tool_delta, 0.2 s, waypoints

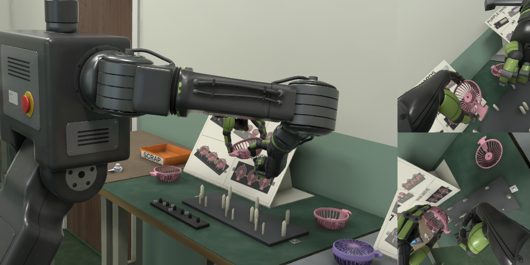R 147 378 1378, -70 21 68, 42 89 16, 0, tips 18 34 107, 19 55 108, 7 44 67, -10 42 60, -21 40 54. L 142 363 1472, 32 95 6, -91 32 -26, 82, tips 15 1 124, 24 -95 125, 6 -96 126, -10 -43 55, -22 -42 51. Base. Camera 555, 1 22 98, 100 -3 0

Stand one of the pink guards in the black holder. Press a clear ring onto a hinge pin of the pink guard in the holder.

R506499516500505505500t500502499i500497499m500500500r500500500l500501500 L500500500500500500485t503462497i498523500m500519499r500501500l501500500 B500500500
